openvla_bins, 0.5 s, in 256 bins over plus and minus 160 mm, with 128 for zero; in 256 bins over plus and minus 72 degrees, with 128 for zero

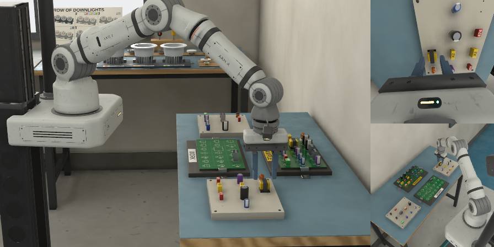R 211 135 1643, 2 96 29, -100 2 -2, 39. Base. Camera 680, -1 -96 -29

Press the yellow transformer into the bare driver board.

129 149 135 128 128 128 90 128 128 128
